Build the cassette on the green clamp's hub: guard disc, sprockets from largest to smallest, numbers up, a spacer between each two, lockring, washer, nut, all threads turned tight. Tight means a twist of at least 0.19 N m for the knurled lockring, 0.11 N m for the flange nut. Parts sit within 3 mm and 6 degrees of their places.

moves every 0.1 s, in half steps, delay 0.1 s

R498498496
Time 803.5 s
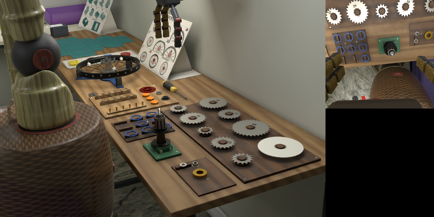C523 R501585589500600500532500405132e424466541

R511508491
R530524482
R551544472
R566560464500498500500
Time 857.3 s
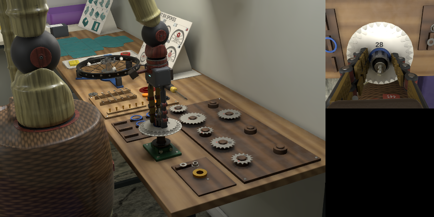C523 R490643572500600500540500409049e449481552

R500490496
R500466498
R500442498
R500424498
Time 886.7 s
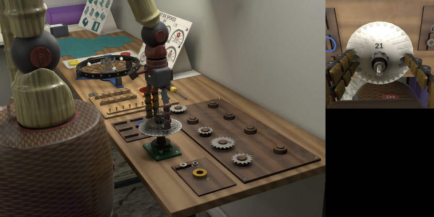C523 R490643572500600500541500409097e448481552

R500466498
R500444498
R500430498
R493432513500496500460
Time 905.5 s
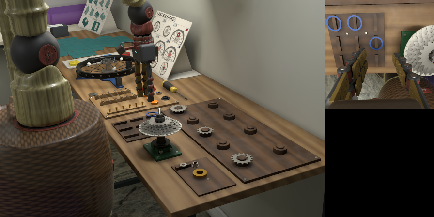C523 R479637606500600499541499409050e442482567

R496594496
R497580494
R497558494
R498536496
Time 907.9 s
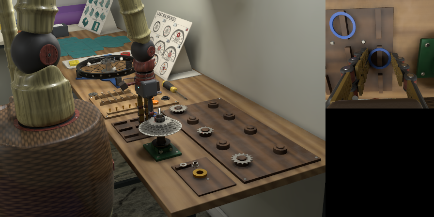C523 R479664606500600500540500408043e454497580

R498496498500500500494
R498494498
R500484498
R500468496
R501442494
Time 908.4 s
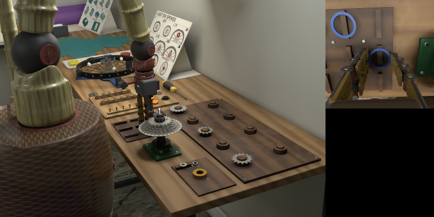C523 R479661606500600500540500408043e453495579

R503420490
R506402481
R507396475
R510394469
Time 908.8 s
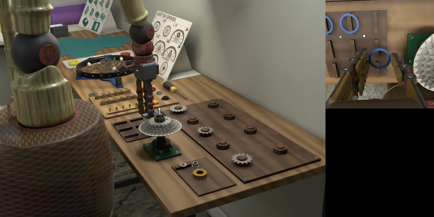C523 R480645604500600501540501408043e447486570

R514400460
R521416439
R527436420
R531462406
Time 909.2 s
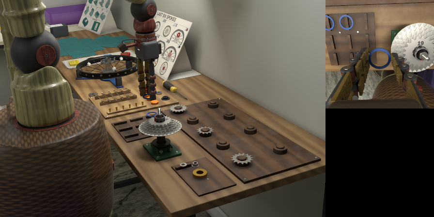C523 R484625591500600501540501408043e434474551

R533484400
R528510412
R520528431
R512542460
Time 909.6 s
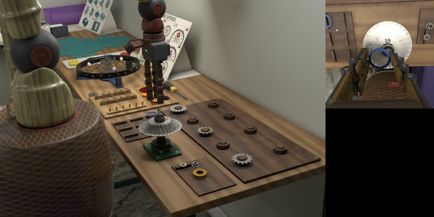C523 R490626574499600501540501408043e436473546

R502548484
R498540496
R498526498
hold
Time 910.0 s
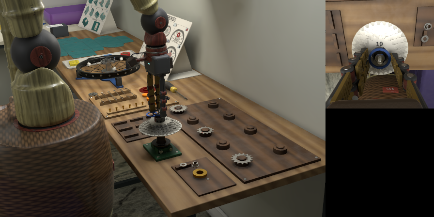C523 R490634572500600499540500408043e441476548

R500500496
hold
hold
hold
R498502498
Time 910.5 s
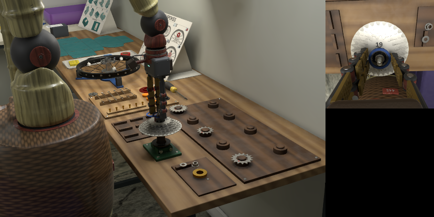C523 R490635572500600500540500408043e443477549

R498508496
R500506496
R500502498
hold
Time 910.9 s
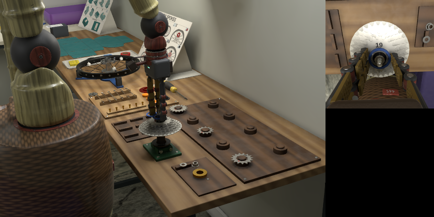C523 R490637572500600500540500408043e444478549

hold
R498502498
R500506498
R500508498
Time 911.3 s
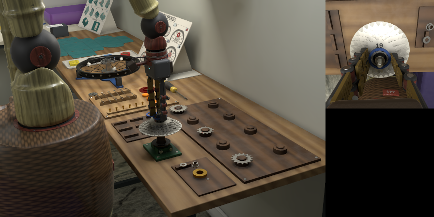C523 R490638572500600500540500408043e445478550

R500508496
R498508496
hold
hold
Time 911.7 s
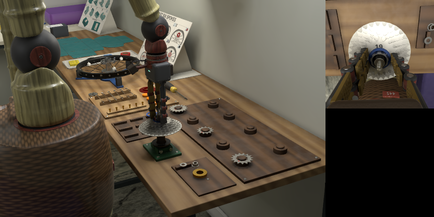C523 R490640572500600500540500408043e446479550

hold
R500498498500500500510
hold
hold
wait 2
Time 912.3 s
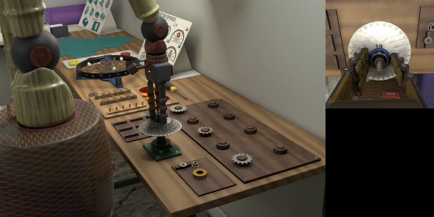C523 R490640572500600500540500408043e446479551

hold
hold
hold
R498492498
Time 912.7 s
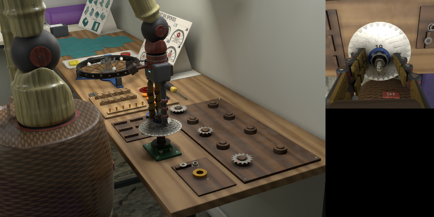C523 R490640572500600500540500408053e446479551

R498474498
R500454498
R500442498
R499440508500496500529
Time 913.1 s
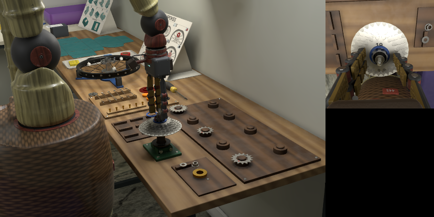C523 R490634572500600500540500408053e442477549

R509448539500488500500
R518462572500482502500
R523488594500478502500
R524508602500478500500
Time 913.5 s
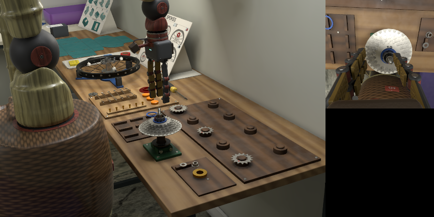C523 R494625585500600499550499414058e439475551

R520524600502478500500
R519532596502478500500
R519540592502476500500
R521544592504476500500
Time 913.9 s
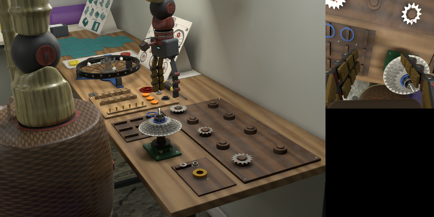C523 R498630604500600498562499421082e446479561

R521546592504478500500
R519546592504478500500
R519546592502478500500
R520544590502478500500
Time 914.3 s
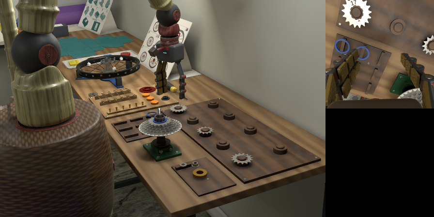C523 R502640624500600499574499433082e454489576

R521544592504478500500
R520546586504478500500
R516552569504484500500
R509552545502490500500
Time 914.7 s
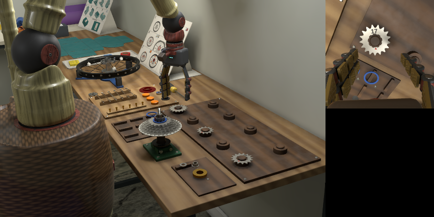C523 R507650643499600499583500445082e461501590

R502542520
R500528504
hold
R500502496
